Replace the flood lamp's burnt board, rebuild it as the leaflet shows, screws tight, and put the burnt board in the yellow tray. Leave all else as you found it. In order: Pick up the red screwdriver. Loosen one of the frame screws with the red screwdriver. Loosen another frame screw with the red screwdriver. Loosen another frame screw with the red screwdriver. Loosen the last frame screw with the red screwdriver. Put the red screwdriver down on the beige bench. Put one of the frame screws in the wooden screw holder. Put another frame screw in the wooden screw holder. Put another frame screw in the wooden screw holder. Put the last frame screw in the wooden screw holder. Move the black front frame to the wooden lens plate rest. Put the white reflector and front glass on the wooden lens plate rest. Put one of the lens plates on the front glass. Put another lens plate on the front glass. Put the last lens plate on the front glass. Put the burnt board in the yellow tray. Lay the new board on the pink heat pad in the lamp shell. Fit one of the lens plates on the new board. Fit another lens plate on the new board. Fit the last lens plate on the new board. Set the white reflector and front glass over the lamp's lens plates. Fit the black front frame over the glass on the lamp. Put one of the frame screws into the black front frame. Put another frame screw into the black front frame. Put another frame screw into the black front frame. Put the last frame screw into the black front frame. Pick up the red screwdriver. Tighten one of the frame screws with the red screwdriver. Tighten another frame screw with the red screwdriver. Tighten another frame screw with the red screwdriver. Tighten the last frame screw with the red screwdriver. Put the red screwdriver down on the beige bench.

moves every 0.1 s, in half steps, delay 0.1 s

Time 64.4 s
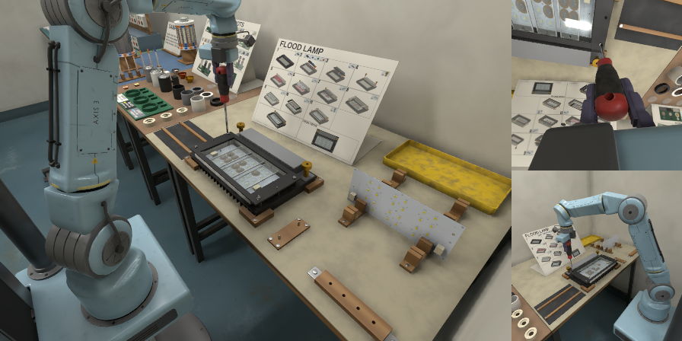C538 R478571443500600500413500549031e433515375

R498494506
R499500504
R499506502
R502510501
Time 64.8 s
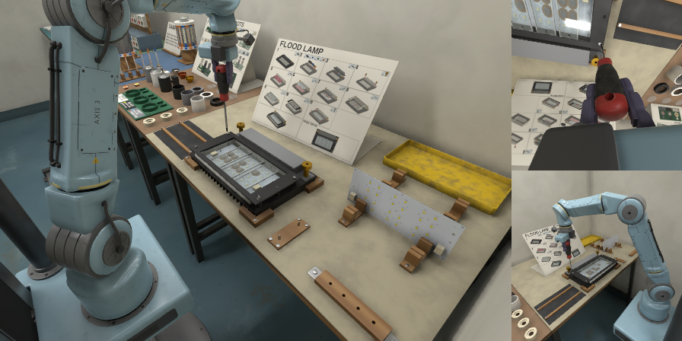C538 R477571444500600500413500549031e433515376

R500510500
hold
hold
hold
